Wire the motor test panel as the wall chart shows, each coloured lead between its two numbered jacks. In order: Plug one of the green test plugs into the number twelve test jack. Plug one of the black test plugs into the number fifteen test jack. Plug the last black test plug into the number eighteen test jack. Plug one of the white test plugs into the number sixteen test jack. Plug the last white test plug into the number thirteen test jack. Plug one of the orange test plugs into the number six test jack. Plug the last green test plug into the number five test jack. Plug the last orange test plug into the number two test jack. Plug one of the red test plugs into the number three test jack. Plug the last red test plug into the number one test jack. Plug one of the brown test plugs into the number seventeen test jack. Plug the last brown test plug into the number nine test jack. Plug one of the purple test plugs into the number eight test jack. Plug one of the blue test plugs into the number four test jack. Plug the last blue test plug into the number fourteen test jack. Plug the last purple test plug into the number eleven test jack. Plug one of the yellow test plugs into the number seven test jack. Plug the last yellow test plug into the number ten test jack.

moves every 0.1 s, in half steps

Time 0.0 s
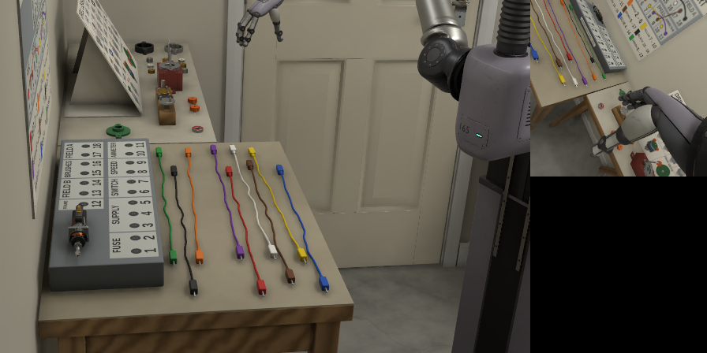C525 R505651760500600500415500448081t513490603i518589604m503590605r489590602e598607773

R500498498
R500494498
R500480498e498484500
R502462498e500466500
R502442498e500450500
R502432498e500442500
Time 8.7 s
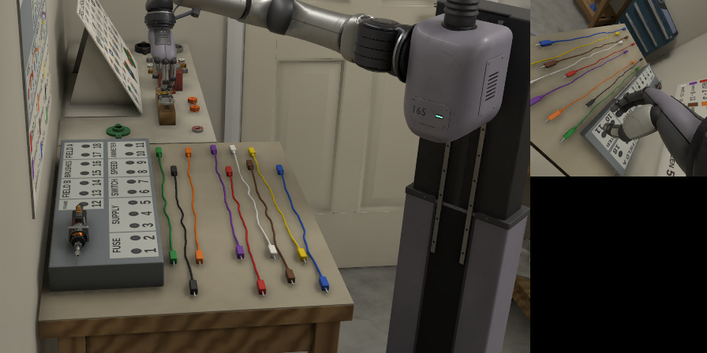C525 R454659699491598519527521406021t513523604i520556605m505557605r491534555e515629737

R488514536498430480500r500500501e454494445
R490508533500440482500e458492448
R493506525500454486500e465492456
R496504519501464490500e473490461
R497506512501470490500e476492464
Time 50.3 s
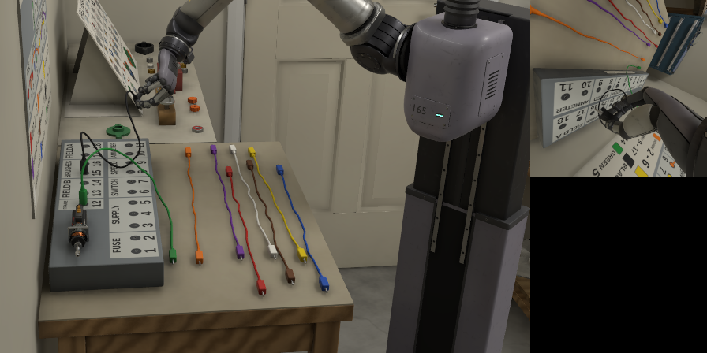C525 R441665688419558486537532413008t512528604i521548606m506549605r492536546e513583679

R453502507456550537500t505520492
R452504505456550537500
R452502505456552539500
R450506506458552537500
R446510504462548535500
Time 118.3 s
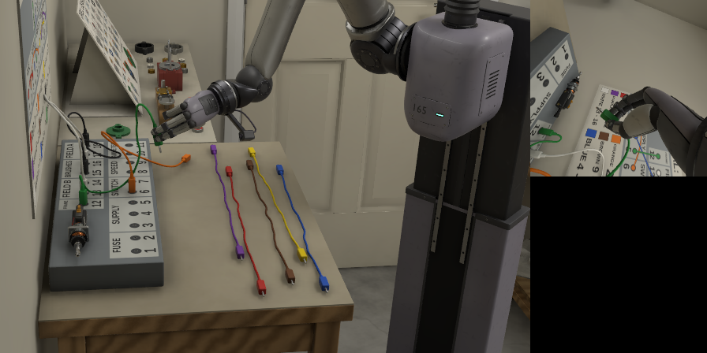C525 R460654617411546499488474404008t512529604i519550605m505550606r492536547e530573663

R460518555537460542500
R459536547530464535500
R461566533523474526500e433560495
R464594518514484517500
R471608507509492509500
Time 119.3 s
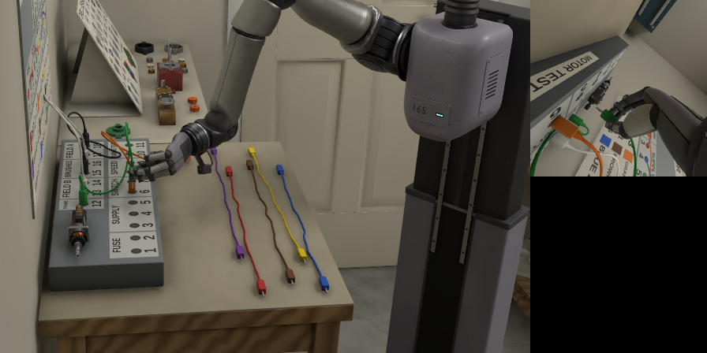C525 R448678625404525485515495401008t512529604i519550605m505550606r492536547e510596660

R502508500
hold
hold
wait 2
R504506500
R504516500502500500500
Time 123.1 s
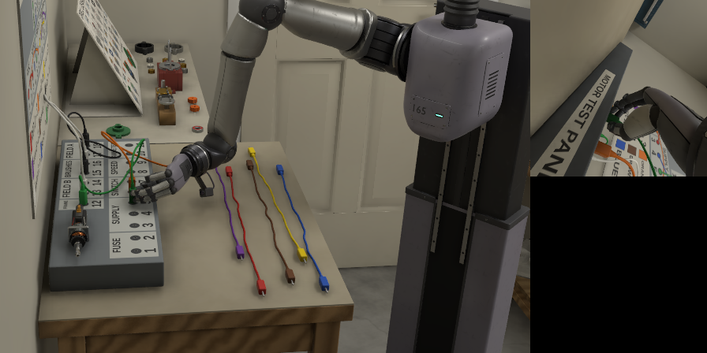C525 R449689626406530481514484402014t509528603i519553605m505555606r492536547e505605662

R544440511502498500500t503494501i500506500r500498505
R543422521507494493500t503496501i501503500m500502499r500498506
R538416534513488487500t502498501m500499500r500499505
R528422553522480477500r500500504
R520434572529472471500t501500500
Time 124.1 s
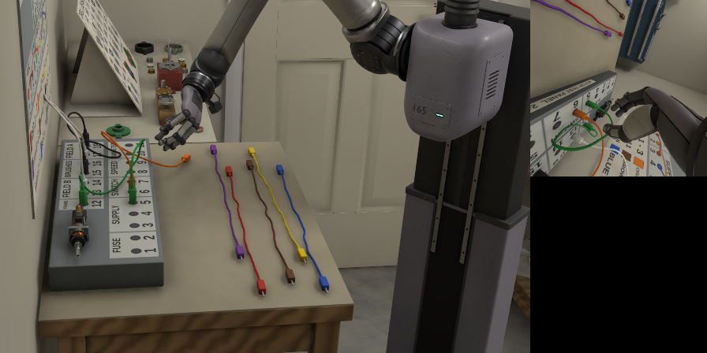C525 R459669646428562470541503409023t512522604i520557605m505557605r492534555e520577673

R507490602545462457500
R507494602545460455500
R509496602545460455500
R509498602545460455500
R509498602545462455500
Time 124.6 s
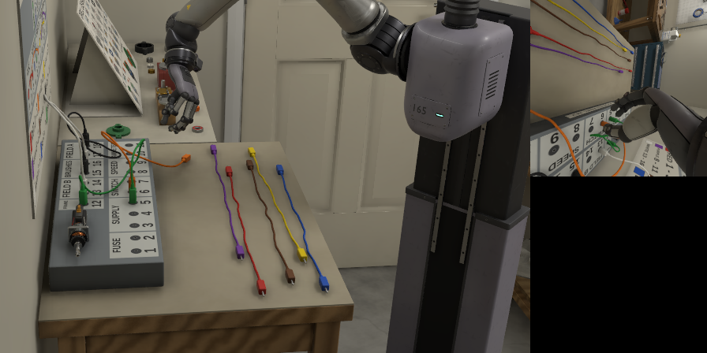C525 R461668665456587476565512425023t512522604i520557605m505557605r492534555e517581670

R509502598543462455500
R509508594543462455500
R508522590543460455500
R508532586543460457500
R507544582541460457500
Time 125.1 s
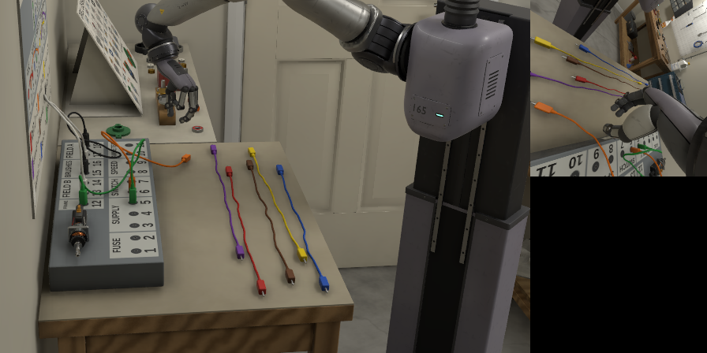C525 R463671684487599495585508448023t512522604i520557605m505557605r492534555e507594669

R507552578541462457500
R506562568536466462500
R506572556531470468500
R504580540522478477500
R505584526515486486500
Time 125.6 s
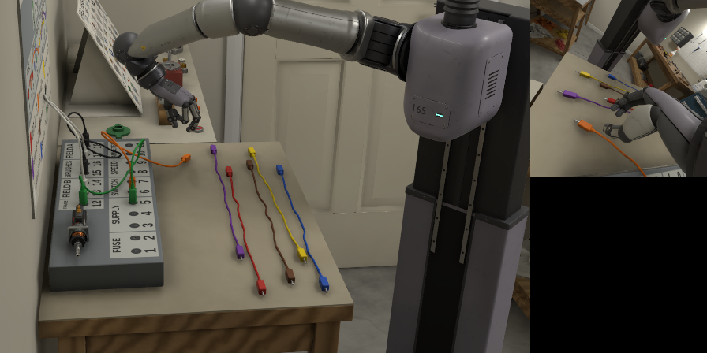C525 R464683697510598518595496468023t512522604i520557605m505557605r492534555e500613670

R504572514
R503556506
R504534502
hold
hold
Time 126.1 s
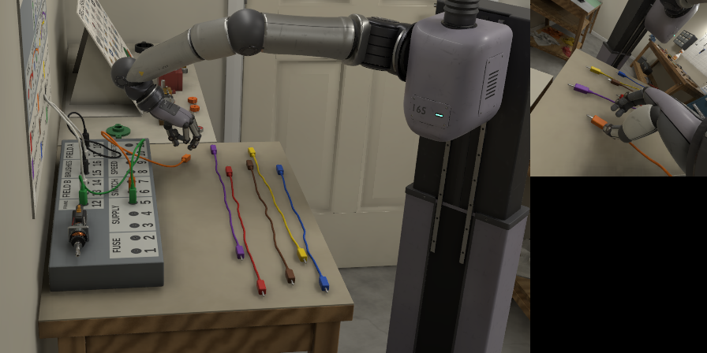C525 R464694699512597522596494471023t512522604i520557605m505557605r492534555e498621671

hold
hold
R502508502494498503500
R505520506489496505500
R507534509483494506500
R507540511479492506500e495506525
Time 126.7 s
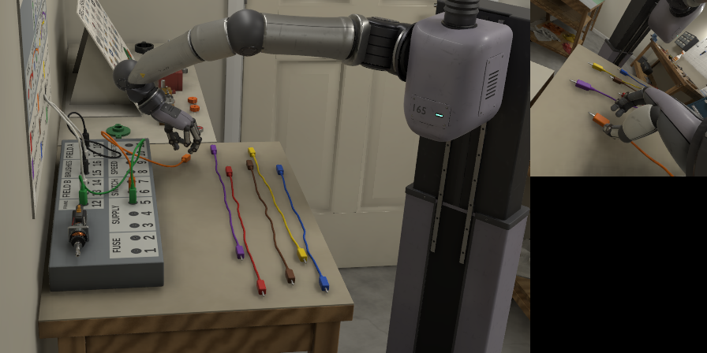C525 R465697699510598517596495473023t512522604i520557605m505557605r492534555e498622672

R507538509e497508523
R505530506
R502518502496498502500
hold
hold
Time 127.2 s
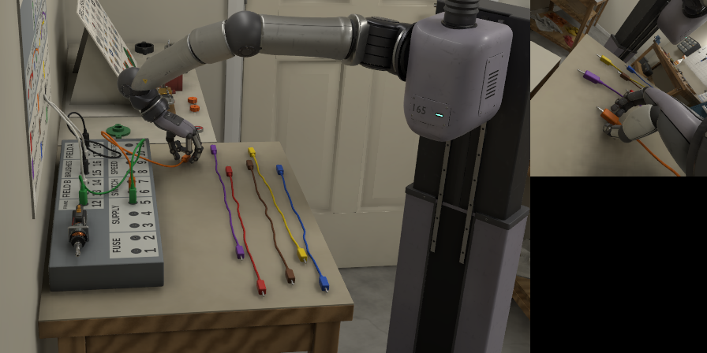C525 R465702700508599511597495476023t512522604i520557605m505557605r492534555e497623675

hold
hold
Rt500504500i500496500m500495500
hold
Rt500504500i500496500m500495500
Rt500504500i500495500m500495500
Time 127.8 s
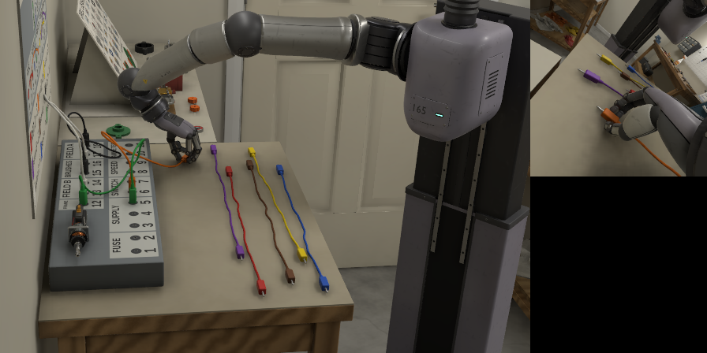C525 R465702700508599511597495476015t512526604i520553605m505552605r492534555e497623675

Rm500495500
Rt500504500i500495500m500495500
Rt500499500i500495500m500500499
Rt501505498i499498499m500498498
Rt501513496i499496498m500494497r500500498
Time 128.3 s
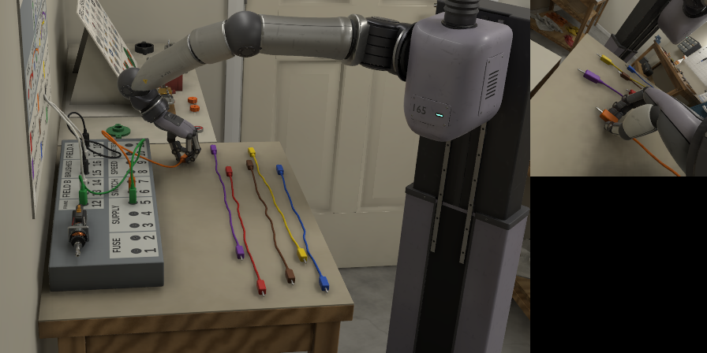C525 R465702700508599511597495476010t512526604i520549605m505549605r492534555e497623675

Rt502520493i498494497m500491496
Rt502520493i498492497r500500497
Ri498491497m499490496
Rt502518493r500500498
Rr500500498
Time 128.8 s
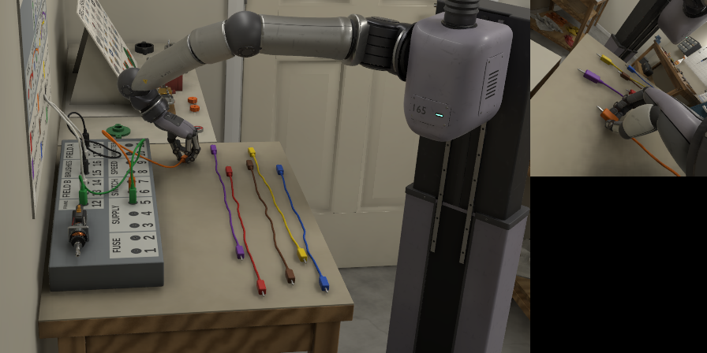C525 R465702700508599511597495476008t513529604i519550605m505548605r492534552e497623675

R504494500r500500498
R504488500
R504470498r500500498
R502446498498500500500
R503424492494502503500
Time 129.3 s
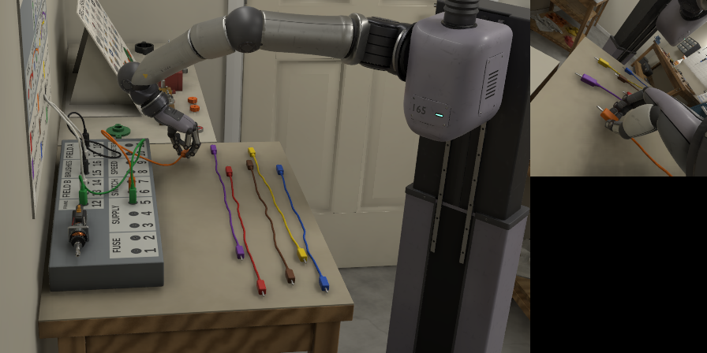C525 R465698700508599510597495476008t513529604i519550605m505549605r492534549e497621674

R504408481487504508500t501518493r500501498
R506404465475508513500
R508410447462510520500
R508418429453514527500
R509428418445518532500r500501500
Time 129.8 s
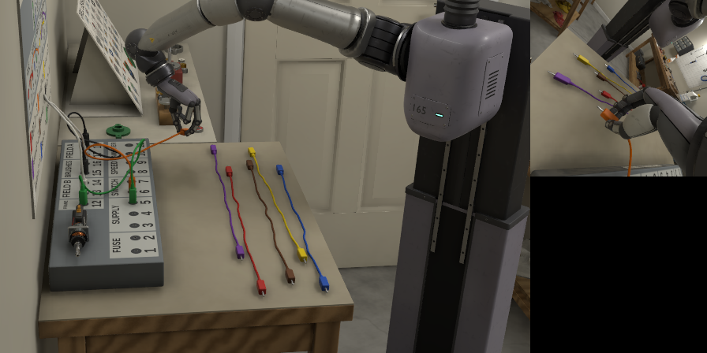C525 R465683693499600494596499472008t513529604i519550605m505549605r492535547e501604673

R510434408442522535500e547396525
R511440402442524537500
R512450396442528537500
R512462390444530537500
R511474384444532537500
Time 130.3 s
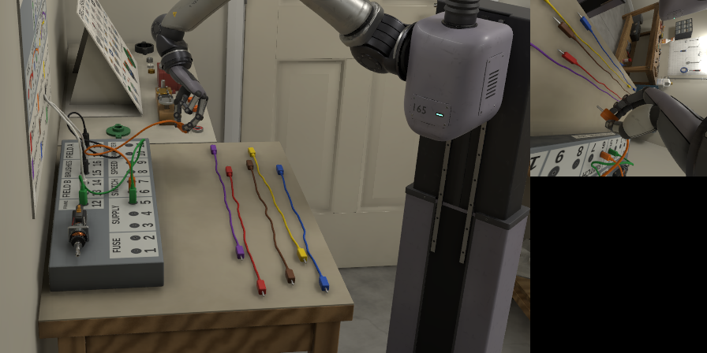C525 R466672671469585457588508453008t513529604i519550605m505549605r492536547e511586677

R510486378448536536500
R512494370448538536500
R511500364452542536500
R512502358453546533500
R512502354457548531500
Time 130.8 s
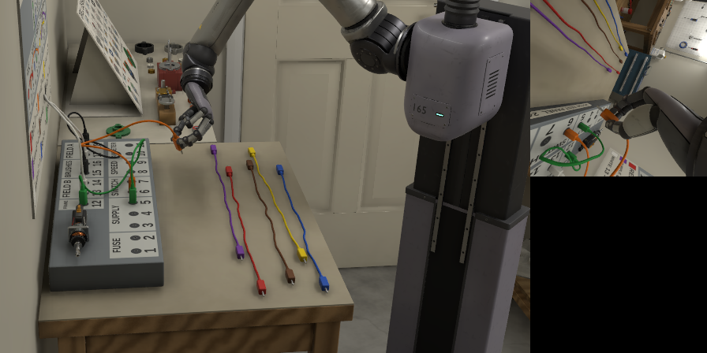C525 R466670645439557445570507429008t513529604i519550605m505549605r492536547e516579683

R513502348461552529500
R513502344465554528500
R514504339471556525500
R512504338474556523500
R508506340480556520500
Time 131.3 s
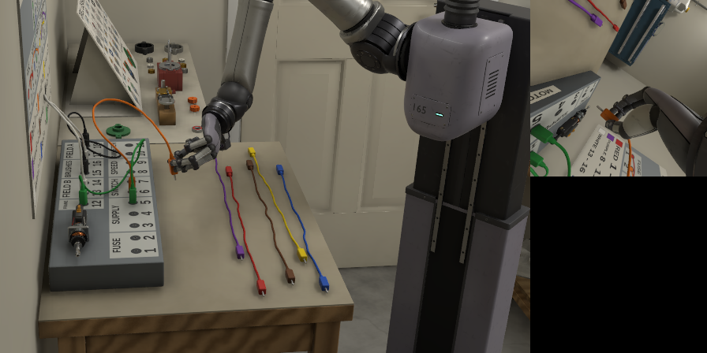C525 R467669616414534461541499409008t513529604i519550605m505549605r492536547e512583680

R503510345484552518500
R490518360487546513500
R469526385491536511500
R448534415495524507500
R433540445496514504500
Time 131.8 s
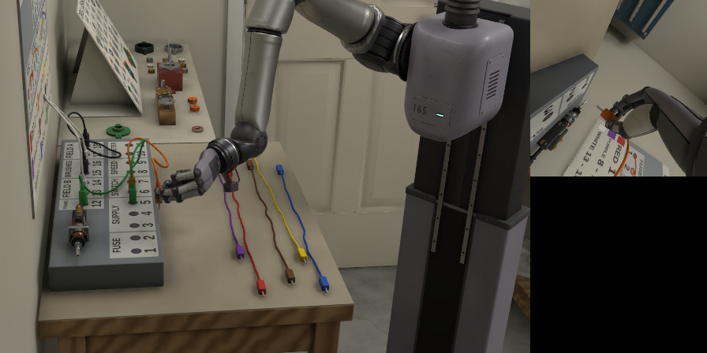C525 R464673595405525482518495402008t513529604i519550605m505549605r492536547e514593656

R436540469t500517493
R450534484
R467522492
hold
hold
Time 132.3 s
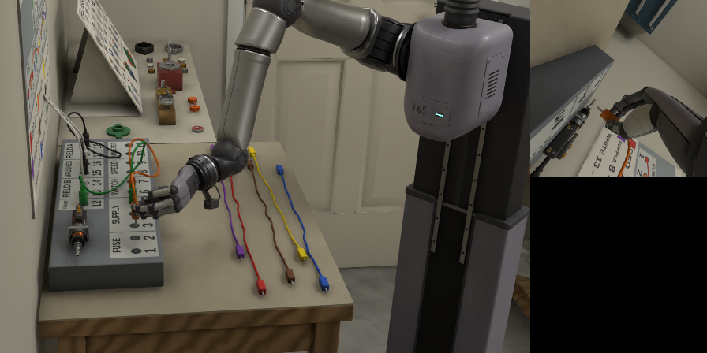C525 R454679590404524484515494401008t512529604i519549605m505548605r492536547e511602652

hold
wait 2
R504506500502500502500
R504516500506500503500
R504526500511500505500
R504532500511500505500e499522488
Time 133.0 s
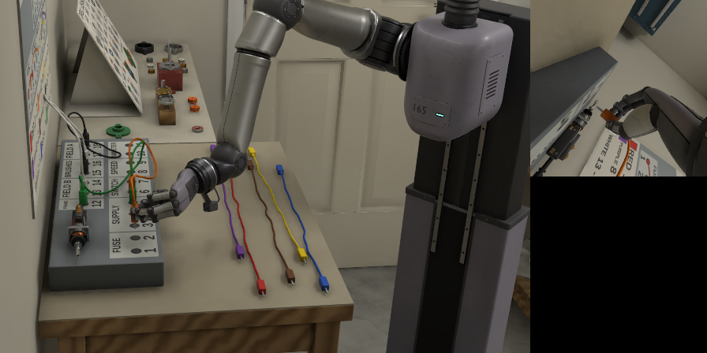C525 R454681591404523485515497401008t512529604i519549605m505548605r492536547e511604651

R504530500509500505500
R502524502
R502516502
R502512502502500500500
hold
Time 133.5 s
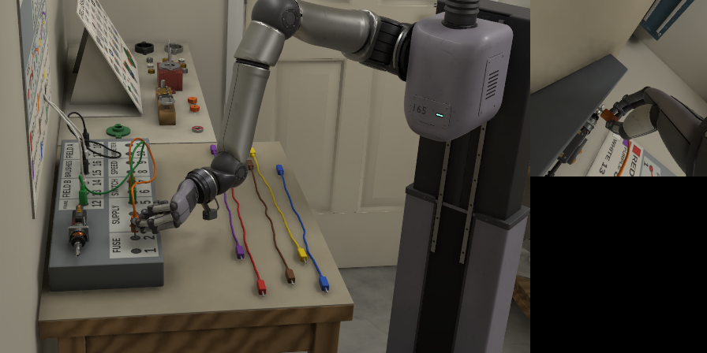C525 R454686591404522486515501401008t512529604i519549605m505548605r492536547e511607650

hold
hold
R502500500
hold
hold
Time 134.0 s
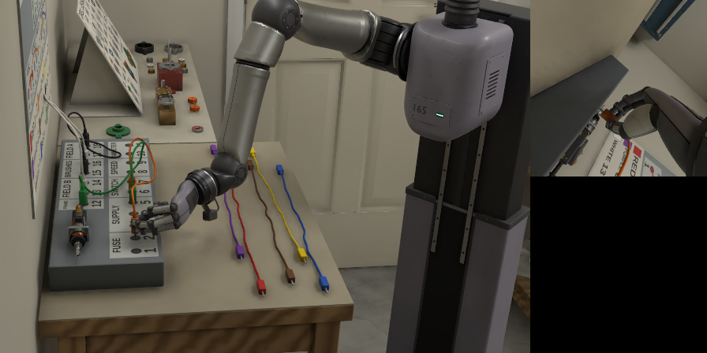C525 R454686591404522486515501401008t512529604i519549605m505548605r492536547e511608649

R502506502487500495500t503528487i498486494m499485492
R502510504479500490500t506538477i497480490m499479487
R500518504477500489500t506538476
R500522504483500490500t506539475i497480490m498478486
R500524504487500491500t507539476
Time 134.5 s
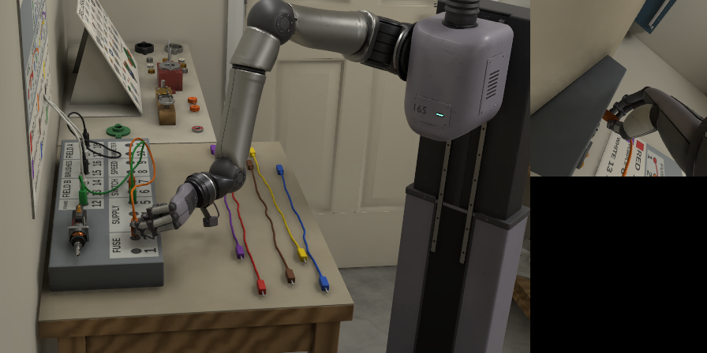C525 R454688591405525483515489402006t510530603i519549605m505549605r492536547e508611651

R501528506489500491500
R499530506493500491500
R499526506
R501516506502500496500
R500508504506500499500t511537477i497480490m498476485
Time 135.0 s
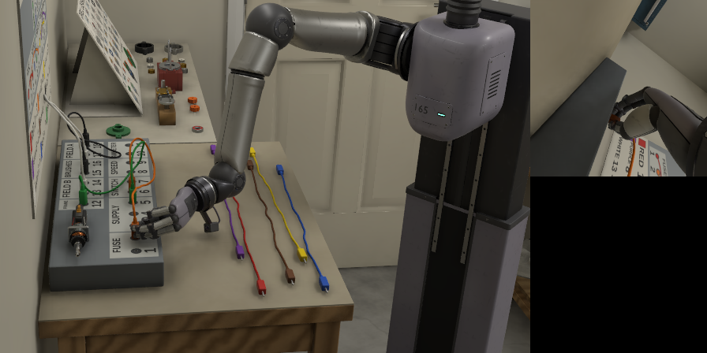C525 R454689591405527482515484402006t508531603i519548605m505550606r492536547e507613652

R500506504508500501500
R500506504
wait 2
Rt511538476m498475484
hold
Rt508530484i497485493m499481489
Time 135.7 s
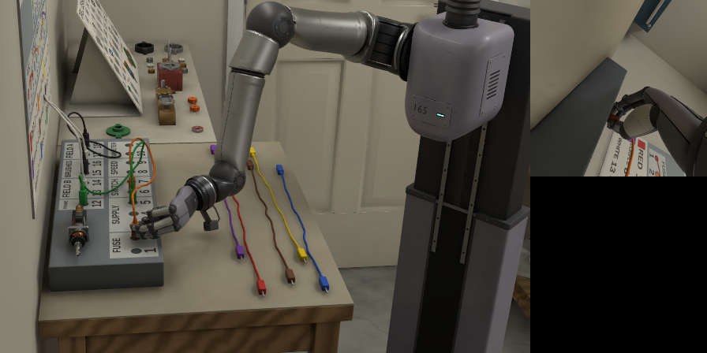C525 R454689591405526482515487402006t510530603i520548605m505549606r492536547e508612651

Rt502511496i499495498m500493497
R500506504t500499500i501501500m501500500
R502502504t500498500i501502500m501502500
R507496505t501497500i501502500m500502500
R515486506t501496500i500503500m500503499
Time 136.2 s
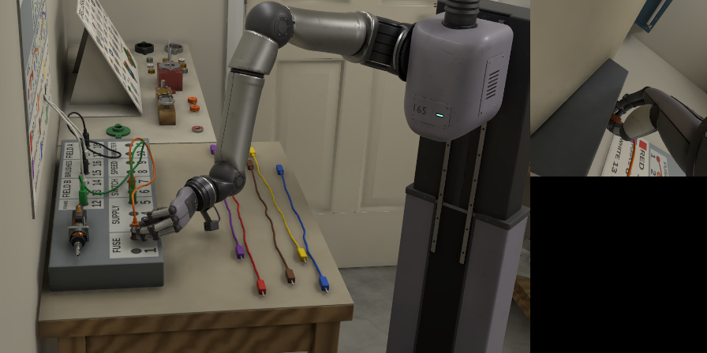C525 R454690591405527482515488402013t509528603i520553605m505554606r492536547e508612652

R527472507t502493501i500507500m500505499r500499504
R539452510t502494501i500507500m500505499
R548434515500496502500t502496501i500504500r500499504e511434525
R550420533503486508500i500499500m500501500r500499504e511420543
R548418555510476513500t501500500i500498500m500499500r500499504e511414559
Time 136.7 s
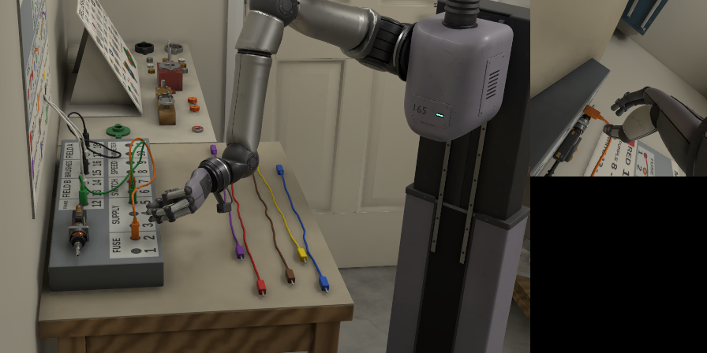C525 R461680594406526480518489402025t511521604i520558605m506559605r492534553e509603655

R544430584514460517500t501500500
R542444604520448520500
R540458618524440517500r500500501
R540468622528436513500
R538478623533434506500
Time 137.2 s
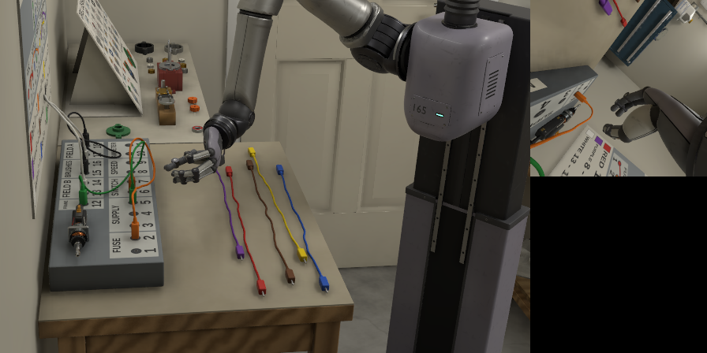C525 R468670613415520451551505414024t512521604i520557605m506558605r492534555e511588669

R536486623536436500500
R534492621542438495500
R532494619545440491500
R531494615549442486500
R529494611553446484500
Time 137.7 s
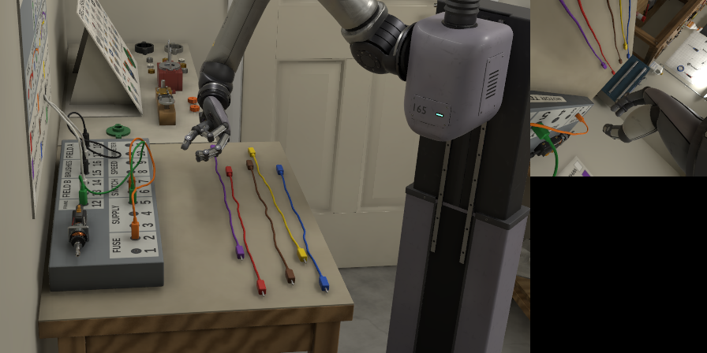C525 R475668634441539429580521444024t512521604i520557605m506558605r492534555e517580676

R528494610558450479500
R526494608560454479500
R526494604564458477500
R525494600566460474500
R525498594568464474500
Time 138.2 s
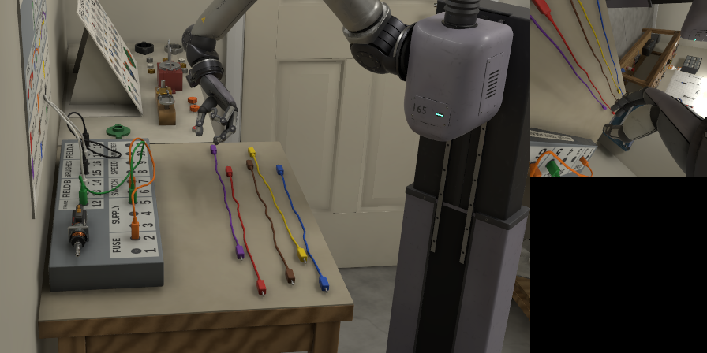C525 R481669654468571437595523479024t512521604i520557605m506558605r492534555e521578667

R524502590570468474500
R524510584570472476500
R525518580572476476500
R525528576572480478500
R524534572574484480500
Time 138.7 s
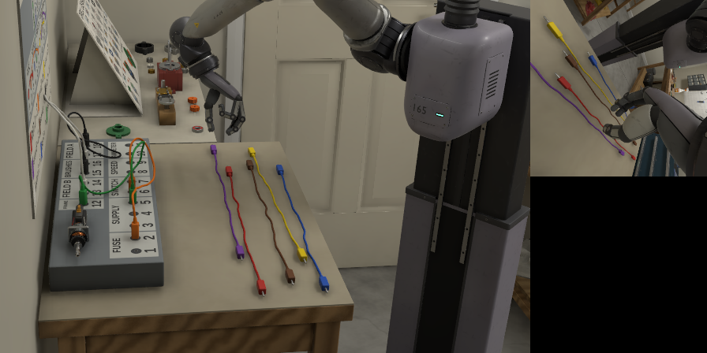C525 R486673671490596473599512504024t512521604i520557605m506558605r492534555e522584655

R524538570574488482500
R522540566572490482500
R521548560567492484500
R518558550557494488500
R514572537541496491500
